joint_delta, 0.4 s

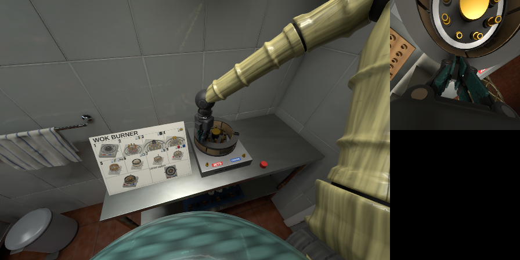R joints 139 26 32 124 -61 -47 116, 600 -132 166, 0 0 -100, -81 -59 0, 10. Torso joints 677. Base. Camera 131 -14 680, 72 -11 -69, -16 -99 0

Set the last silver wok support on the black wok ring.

R503499499501499502502514 B500500500
